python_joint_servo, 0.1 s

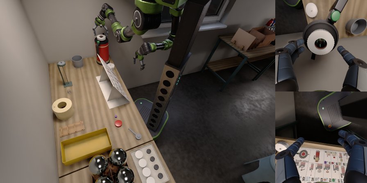R joints -69 -26 126 -40 -97 -97, 224 -45 169, 0 0 -100, -94 33 0, 92, tips 0 -55 146, 12 54 147, -12 54 147. L joints -31 44 63 -39 -93 -113, 670 -56 321, 1 0 -100, 74 67 1, 89, tips 0 53 145, 12 -52 147, -12 -53 146. Torso joints 703. Base. Camera -265 960 1041, 27 -61 -74, -85 -51 11
right.servo_j([-1.211, -0.454, 2.198, -0.703, -1.687, -1.700])
right.gripper.move(0.092)
right.move_thumb(0.000, -0.055, 0.146)
right.move_index(0.012, 0.054, 0.147)
right.move_middle(-0.012, 0.054, 0.147)
left.servo_j([-0.546, 0.765, 1.106, -0.672, -1.618, -1.975])
left.gripper.move(0.089)
left.move_thumb(0.000, 0.053, 0.145)
left.move_index(0.012, -0.052, 0.147)
left.move_middle(-0.012, -0.053, 0.146)
torso.move(0.703)
base.move(0.000, 0.000, 0.000)

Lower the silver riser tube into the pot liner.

right.move_index(0.012, 0.054, 0.146)
left.servo_j([-0.545, 0.773, 1.126, -0.673, -1.642, -1.995])
left.gripper.move(0.088)
left.move_index(0.012, -0.052, 0.146)
left.move_middle(-0.012, -0.052, 0.146)
